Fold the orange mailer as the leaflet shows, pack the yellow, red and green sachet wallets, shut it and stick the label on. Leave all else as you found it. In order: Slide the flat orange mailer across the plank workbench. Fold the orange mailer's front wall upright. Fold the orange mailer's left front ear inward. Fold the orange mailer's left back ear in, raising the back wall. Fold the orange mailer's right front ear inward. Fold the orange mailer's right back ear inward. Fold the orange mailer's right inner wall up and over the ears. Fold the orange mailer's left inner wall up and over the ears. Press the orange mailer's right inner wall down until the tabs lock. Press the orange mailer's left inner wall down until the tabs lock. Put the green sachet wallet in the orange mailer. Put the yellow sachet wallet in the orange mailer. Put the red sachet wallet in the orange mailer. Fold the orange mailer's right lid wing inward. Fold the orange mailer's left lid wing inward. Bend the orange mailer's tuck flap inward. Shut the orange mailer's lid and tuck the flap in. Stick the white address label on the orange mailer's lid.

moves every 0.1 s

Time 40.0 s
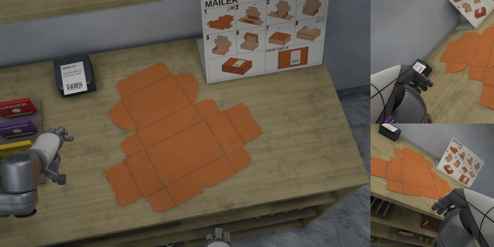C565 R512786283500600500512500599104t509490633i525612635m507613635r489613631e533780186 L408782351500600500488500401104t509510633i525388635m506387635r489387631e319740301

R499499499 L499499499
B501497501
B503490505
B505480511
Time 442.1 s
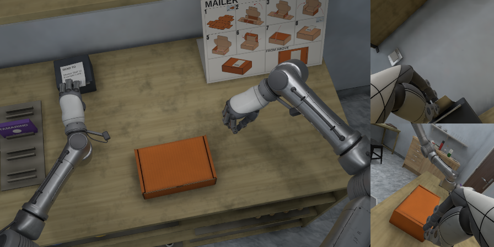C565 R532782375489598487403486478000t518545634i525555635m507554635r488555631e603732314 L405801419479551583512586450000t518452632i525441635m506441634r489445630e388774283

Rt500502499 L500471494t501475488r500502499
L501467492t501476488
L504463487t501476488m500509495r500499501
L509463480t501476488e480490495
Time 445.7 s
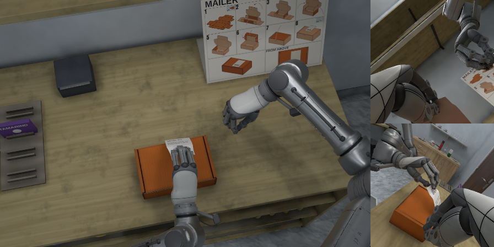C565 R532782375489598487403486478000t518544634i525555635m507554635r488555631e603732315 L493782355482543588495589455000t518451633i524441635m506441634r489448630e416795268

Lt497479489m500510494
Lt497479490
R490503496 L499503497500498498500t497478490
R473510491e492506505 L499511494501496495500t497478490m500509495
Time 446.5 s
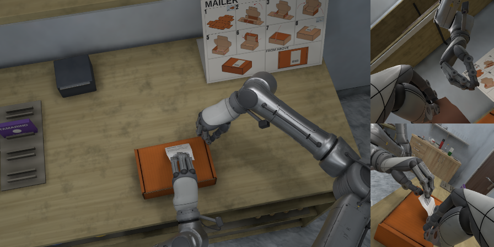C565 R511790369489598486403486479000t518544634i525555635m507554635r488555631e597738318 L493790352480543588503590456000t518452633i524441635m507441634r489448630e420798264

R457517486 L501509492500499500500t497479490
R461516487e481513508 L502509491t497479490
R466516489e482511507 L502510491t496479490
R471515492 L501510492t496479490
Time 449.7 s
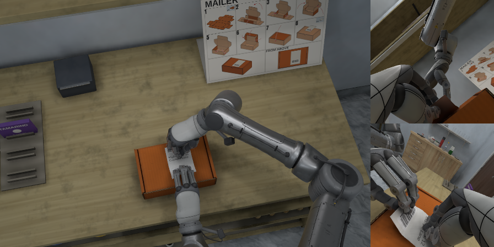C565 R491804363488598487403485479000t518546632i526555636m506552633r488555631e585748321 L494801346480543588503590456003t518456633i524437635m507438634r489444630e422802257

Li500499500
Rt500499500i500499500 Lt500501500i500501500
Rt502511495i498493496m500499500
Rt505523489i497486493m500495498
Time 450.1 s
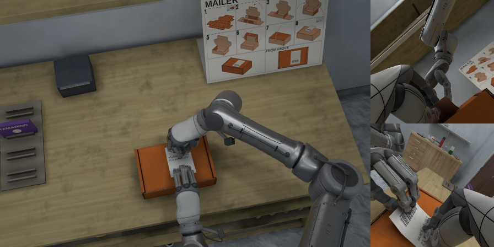C565 R491804363488598487403486479000t518546632i525554635m506552633r488555631e585748321 L494801346480543588503590456004t517458632i524438635m507437634r489443630e422802257

Rt506529486i496483491m500494497 L500500497t500499500
L501501493
L501502489
Ri499479490 L502501486e499502497
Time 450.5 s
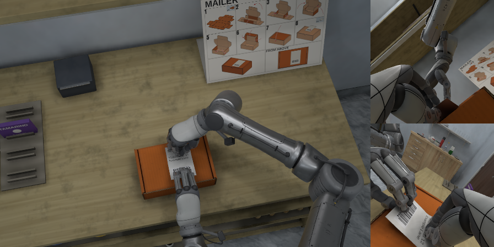C565 R491804363488598487403486479000t518549632i520557636m506550632r488554631e585748321 L495801345479543588503590456006t517460633i524438635m507437634r489443630e422802256

Rt503527487 L503500482t501496499
Rt503526487 L501499478
Rt504520489i496482491m499497499 L490495478t501496499
Rt502511494i496487495m500499501 L471489483
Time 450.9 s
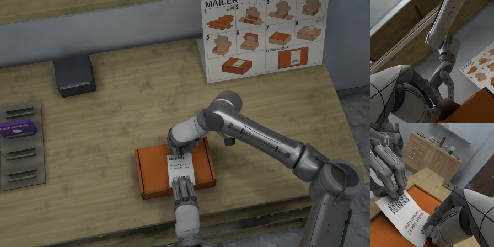C565 R492804363488598487403486479000t519551631i524558636m506549632r489554631e585748321 L494801337479543588503590456004t517458633i524438635m507437634r489443630e419804252

Rt501503498i500491497m500502502 L458484487e458497491
Rt499495501i505495499m501505503 L453480490e455494494
Rt499494501i500497499 L454478494e456491496
Rm500506503 L455477498
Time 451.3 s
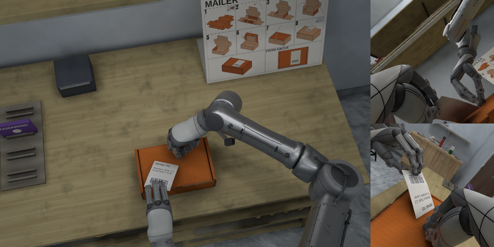C565 R491804363488598487403486479000t518547632i526557636m506548632r489554630e585748321 L476793332480544588503590456002t518455632i524438635m507437634r489443630e401802249

L456476501
L456475501t500501500
L456475501
L456475501e459479499
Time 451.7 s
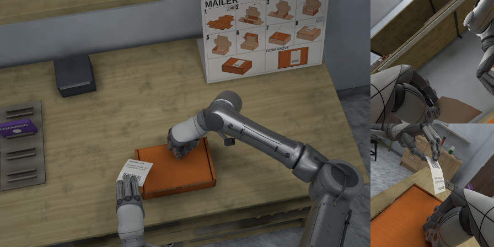C565 R491804363488599487403486479000t518546631i526557636m506548632r489554630e585748321 L457783333480544588503590456002t518456632i524438635m507437634r489443630e384796247

Rt499497500 L466481501t500501500
L483490500
Rm500506504r500502501 L496497500
Lt500501501
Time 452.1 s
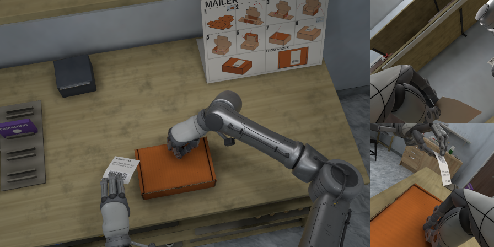C565 R491804363488599487403486479000t518546631i526556636m506548632r489553630e585748321 L448778333480544588503590456003t518457632i524438635m507437634r489443630e375791247

hold
Rm500507504
hold
Rt499497501 L500500500
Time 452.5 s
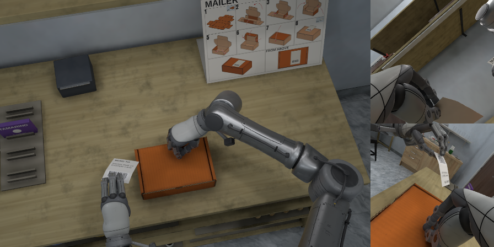C565 R491804363488599487403486479000t518546631i526556636m505549632r489554630e585748321 L448778333480543588503590456004t517458633i524438635m507437634r489443630e376791247

hold
Lt500499499
hold
Ri499497500m499507504
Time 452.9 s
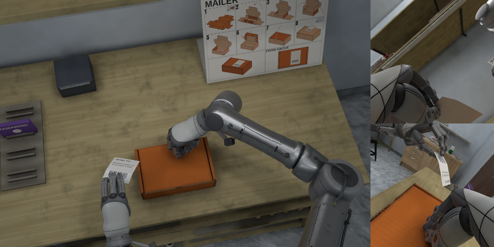C565 R491804363488599487403486479000t518546631i526556636m505549632r489554630e585748321 L448778333479543588503590456003t518457632i524438635m507437634r489443630e376791247

hold
hold
hold
hold
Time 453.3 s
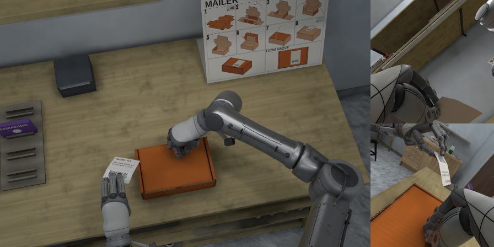C565 R491804363488599487403486479000t518544631i525555636m505549632r489554630e585748321 L448778333479543588503590456003t518457632i524438635m507437634r489443630e376791247

R501494499 Lt499506502i501498501m499498501r500498501
R503485500i499498499 Li501502501m499502501r500501501
R516477503t500499500m501503501 Li500503500
R532475505t502511496i498492497m501496498 Li500505500m500504501
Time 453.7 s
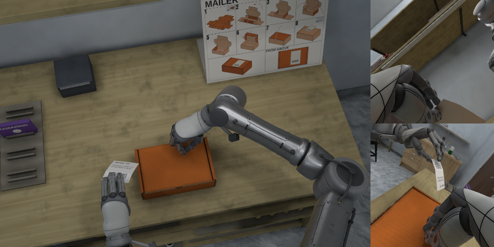C565 R494799364489599487403486479000t518543632i525554635m505555635r489555631e588745321 L448778334480544588503590456007t517462634i525439636m506438635r489444631e376791247

R544477507t498490501i500501500m501500500e523480493 Lt500501500i500505500m500504500
R548480509t499493502 Li500505500m500505500
R549480510t499493501 Lt500499500i500502500m500501500r500501500
R545482509t500498501 Lt501487496i498506497m500502498r500502500
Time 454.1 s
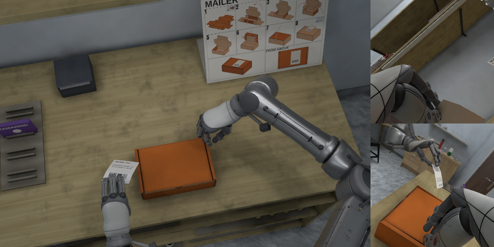C565 R516790369488598487403486479002t516537633i525555635m506555635r489555631e598738317 L449778334480543588503590456002t517462634i525444635m506442635r489445631e376791247

R528488505 L499500499t503475490i497511494m500505496
R510495501 Lt503469486i497515492m499508496
Rt500501501i500499500 Lt503473487
Rt500502501 Lt502474487i496516492m499509496r500501500
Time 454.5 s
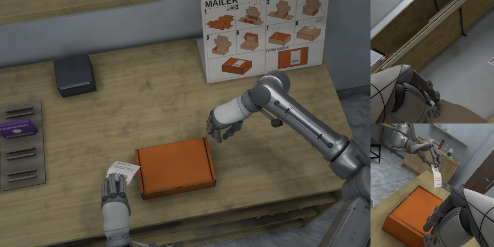C565 R521788370489598487403486479002t516537634i525555636m506555635r489555631e601736315 L448778334479543588503590456000t518456632i529447634m506442635r489446631e376791247

Lt503473487i492514493m500511494
Rt501504500m501500500 Lt502474488i494516492m500511495r500502500
Rt501504500 L500499498t502475488i499519491m500508496
Rt501504500 Lt502475488
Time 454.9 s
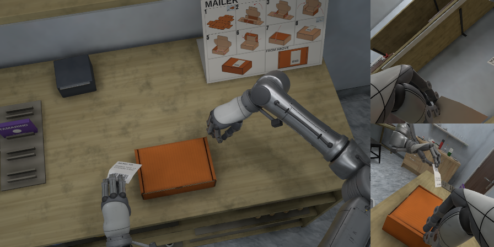C565 R521788370489598486403486479000t517541634i525554635m507555635r489555631e601736315 L449778333479543588503590456000t518455632i526445635m506443635r489448631e376791247

Rt501504500 L499499498t502475488i494517492m500510495
Rt501504500 Lt502475488i496518491
Lt502475488
Rt501511496i498493497m499496498 Lt502475488
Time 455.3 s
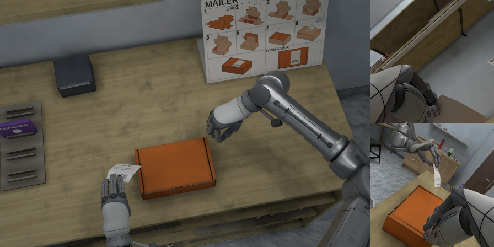C565 R521788370489598486403486479000t517543634i525555636m507555635r489555631e601736315 L448778333479543588503590456000t518455632i524445635m508443635r489448631e376791247

Rt503523490i497486494m499493497 L508500503500498501500t502475488m498509495
Rt503526488i497484493m499492496 L524500509500495502500t502475488
Rt501516493i498489495m500496498 L536501514500492503500t502475488
Rt501505498i496496498m500499500 L541501515500491504500t502475488
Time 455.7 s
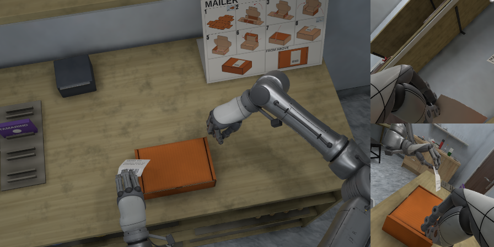C565 R521788370489598486403486479000t519550632i529553635m506551634r489555631e601736315 L459779338471543586504590457000t518455632i523445635m506444634r489448631e388796252

Rt499496501i496501500m501502501 L541501515500490504500t501475488
L539500515500490503500t501475488e557506523
Rt500497500 L538500515500491503500t501475488
R499499499 L539500515500492504500t501475488
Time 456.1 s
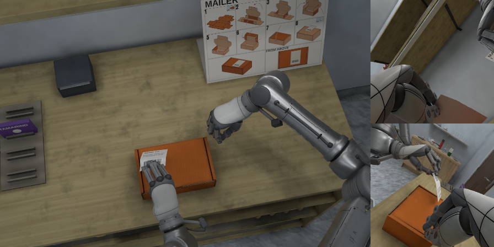C565 R521788370489598486403486479000t518546633i526556636m507552634r489555631e601736315 L475779345456541580505590457000t518455632i523445635m506444634r489448631e413799261

Rm500501501 L540500515500491504500t501475488e555494518
L540501515500491503500t501475488e551485526
L536503513500492503500t500475488e542478530
L528507510500494502500t500475488e532478527
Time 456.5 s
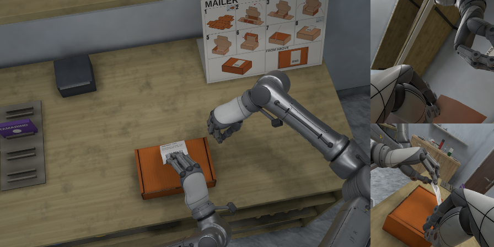C565 R521788370489598486403486479000t518546632i526556636m506552634r489555631e601735315 L489780350445538575506591459000t518455632i523445635m506444634r489448631e434794271

L517507506499496501500t500476488e521485518
L507503502t500476489e509493508
Lt500476489
Lt499476489
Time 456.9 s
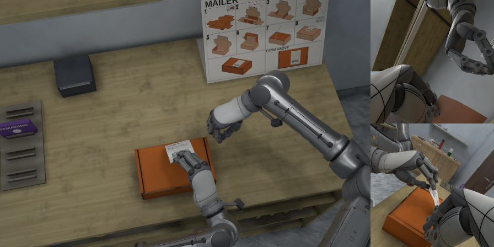C565 R521788370489598487403486479000t518546632i526556636m506552634r489555631e601736315 L494782352442538573506591458000t518455632i523445635m506444634r489448631e439790275

Rm500502500 Lt499476489
Lt499476489
Lt499476489
Rm500502501 L498499499t499476489
L498499500t499476489
Rm500501501 Lt498476489
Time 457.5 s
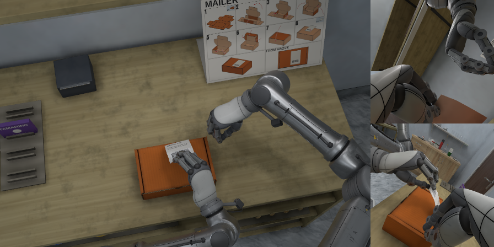C565 R521788370489598486403486479000t518545632i526555636m506553634r489555631e601736315 L494782352442538573506590458000t518455632i523445635m506444634r489448631e439790275

Lt498476489
L500499498t498476489
L500500498501501500500t498476489
L499504496500503502500t498476489e493499503
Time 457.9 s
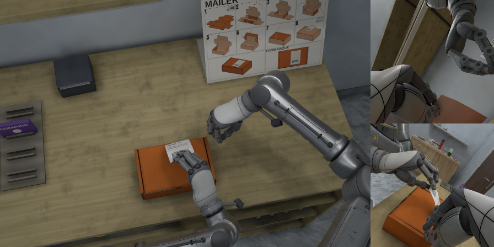C565 R521788370489598486403486479000t518545633i526555636m506553635r489555631e601736315 L494782352443538573506591458000t518455632i523445635m506444634r489448631e439790275

R496500498 L498509495499505503500t498476489e486498505
R482505494500501500500 L498511496499505503500t497476489e487497506
R466510490 L499512496500504502500t497476489e492497505
R457513487501501500500 L500511494t497476489e497499501
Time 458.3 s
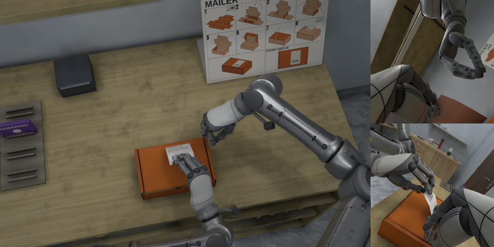C565 R514790368489598486403486480000t518545633i526555635m506553635r489555631e598738317 L494787351446536576500590457000t518455632i523445635m506444634r489448631e434789277

R457513487501502500500 L500509492t497476489e501502497
R461513488 L501509490t497476489e503504495
R466513490 L502509490t497476489e503504495
R471513493 L501510491t496476489e503504495
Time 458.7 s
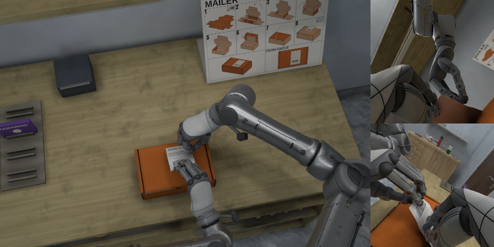C565 R498796364489598487403486481000t518545633i526555635m506553635r489555631e591743320 L494791348447536577499591458000t518455632i523445635m506444634r489448631e434791275

R477512495 L500511492t496476489e503503495
R486508496 L500511492t496476489
L501511493t496476489
L501512493t496476489
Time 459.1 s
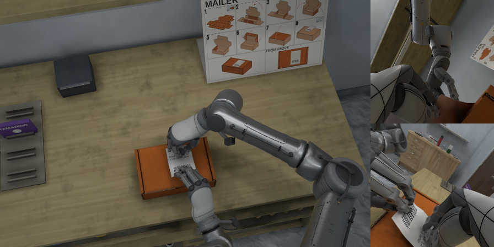C565 R492800362489598487403486481000t518545633i526555635m506553635r489555631e587746321 L495796345447536577499590457000t518455632i523445635m506444634r489448631e435792273

L500511494t495476489
Rt500501500 L500506496t495477489
Lt495477489
Lt495477489
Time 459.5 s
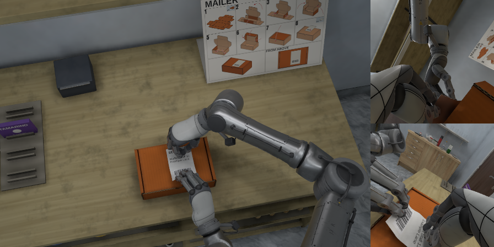C565 R492800362488598487403486481000t518545633i526555636m506553635r489555631e587746321 L495800344447536577499590457000t518455632i523445635m506444634r489448631e436793271

L499499499t495477489
R499500498 Lt495477489
R499505498 Lt494477489
R500511497 Lt494477489
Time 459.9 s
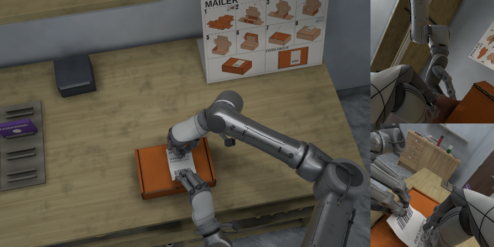C565 R492802362488598487403486481000t518545633i526555636m506553635r489555631e587746321 L495800344447536577499590457000t518455632i523445635m506444634r489448631e436793271

R500512498 Lt494477489
R500509498 Lt494477489
R500507499 Lt494477489
Rt502512496i498492497m500497499 Lt493477489
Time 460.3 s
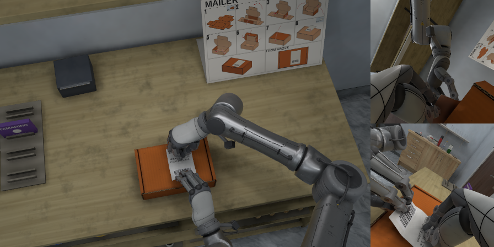C565 R492804362488598487403486481000t518545633i526555635m506552634r489555631e587748320 L495800344447536577499590457000t518455632i523445635m506444634r489448631e436793271

Rt505523490i496485494m500494498 Lt493477489i497519490
Rt506529486i495482492m499493497 Lt493477489
Rt503528486i494482491m499493497 Lt493477489i497518491
Rt503526486 Lt493477489i495516492
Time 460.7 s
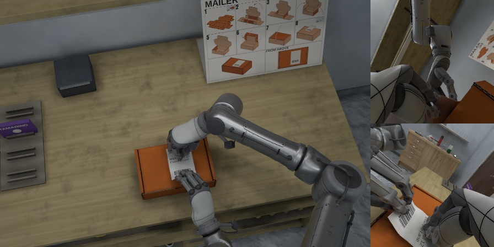C565 R492804362488598487403486481000t519550632i525556636m506550632r489555631e587748320 L495800344446536577499590457000t518456632i525445635m506444634r489448631e436793271

Rt503525487 Lt493476489
Rt503525487 Lt493477489
Rt502525487 Lt496482493i494511495m500506497
Rt504517491i496484493m500498499 Lt498494498i496504498m500502499
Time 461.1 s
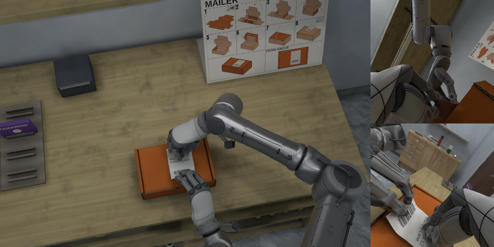C565 R492804362488598487403486481000t519550632i525556636m506549632r489555631e587748320 L495800344447536577500590457000t518456633i529446634m506444634r489448631e436793271

Rt502508496i498489496m500501501 Lt500500499i499500500m500499500
Rt500499499i499495498m501503502 Lt500501500i500499500r500499500
Rt499495500i500498499m501505502 Li500499500m500499500r500498500
Rt499495500m500505503 Lt500501500i500499500m500498500r500498500
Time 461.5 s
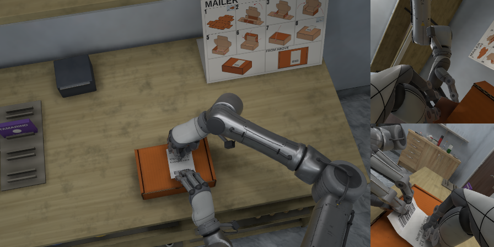C565 R492804362488598487403486481000t518547631i526557636m506549632r489555631e587748320 L495800344447536577499590457000t517459633i528444635m506443634r489447631e436793271

Rm500505503 Lt500502500i501497500m500497500r500496500
Ri500498500 Lt499507500i500491500m500492500r500492500
Lt498513500i499487500m500489500r500486501
Lt497517501i499486501m500487501r500484500
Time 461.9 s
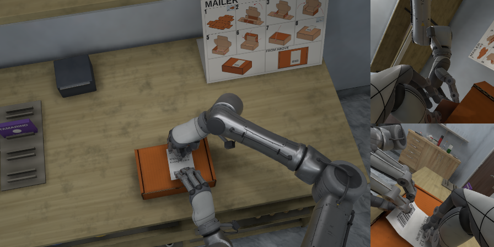C565 R492804362488598488403486481000t518546631i526556636m506549632r489555631e587748320 L495799344447536577499590457018t516468633i527434635m506433634r489436631e436793271

Rm500505503 Lt497516501i498490501r500488500
Lt498512500r500493500
Li498498500
Ri499498499
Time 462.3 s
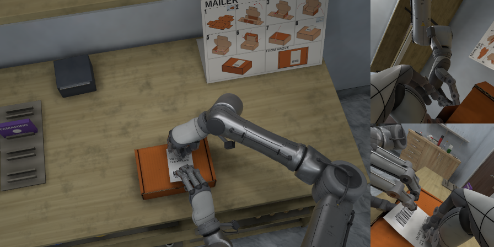C565 R492804362488599488403486481000t518546631i526556636m506549632r489555631e587748320 L495799344447536577499591457033t514476633i525426636m506427635r489426631e436793271

Lt499506501m501500500
hold
Rt499497500 Lt499505501
Lt499505501
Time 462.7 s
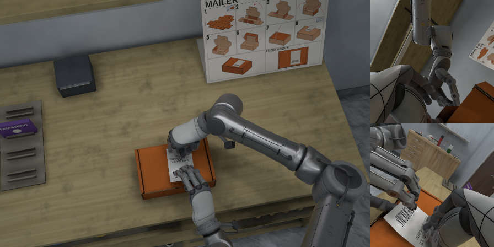C565 R492804362488599488403486481000t518546631i526556636m506549632r489555631e587748320 L495799344447536577500590457033t514476634i525426636m507427635r489426631e436793271

Rm500506503
Lt499504501
Ri499498499
Ri499497499
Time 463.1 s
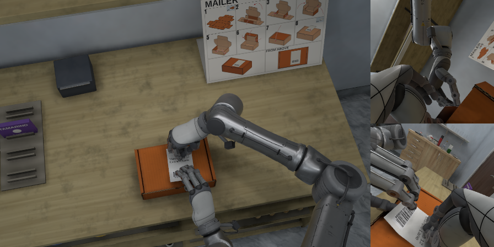C565 R492804362488599488403486481000t518544631i525555636m506550632r489555631e587748320 L495799344447536577500590457033t514476634i525426636m507427635r489426631e436793271

Lt499503501
hold
hold
Rt500499501 Lt500502500
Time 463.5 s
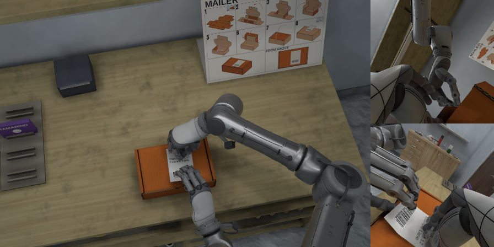C565 R492804362488599488403486481000t518544631i525555636m506550632r489555631e587748320 L495799344447536577499590457033t514476635i525426636m507427635r489426631e436793271

Rm500505503
Ri499497499
Rt501505499i499495498m500503503 Lt500502500
Rt503517494i497488495m500499501 L499500499
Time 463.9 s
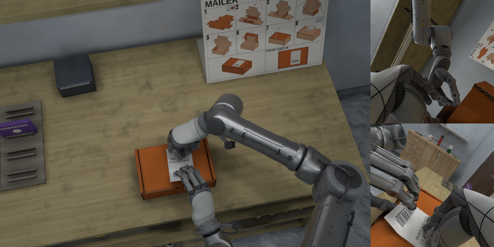C565 R492804362488599488403486481000t518545631i525554635m505550632r489555631e587748320 L495799344447536577499590457033t514475634i525426636m507427635r489426631e436793271

Rt506528487i496482491m500496499 L500500498
L501499496t500502500
Rt505525488i496481491 L502499495
L502499494
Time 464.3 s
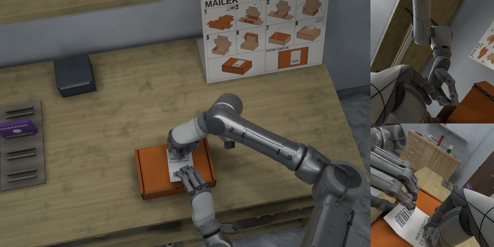C565 R492804362488598488403486481000t519549631i523556636m506549632r489555631e587748320 L495799343446536577499590457032t514475634i525426636m507427635r489426631e436793271

Rt505524488 Lt500502500
Rt505524488m500497499
Rt505521489i496481491m500498499
Rt503513493i497486494m500500501
